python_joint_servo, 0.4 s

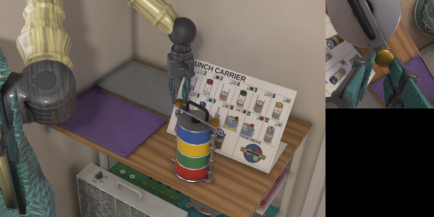R joints 120 1 -72 132 -103 57 65, 330 -624 1130, 0 0 -100, 14 99 0, 25. Torso joints 816. Base. Camera -882 -269 1985, 79 -20 -59, -23 -97 2
arm.servo_j([2.098, 0.012, -1.251, 2.299, -1.796, 0.997, 1.127])
arm.gripper.move(0.025)
torso.move(0.816)
base.move(0.000, 0.000, 0.000)

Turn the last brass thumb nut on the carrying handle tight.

arm.servo_j([2.046, 0.017, -1.285, 2.291, -1.764, 1.050, 1.629])
arm.gripper.move(0.022)
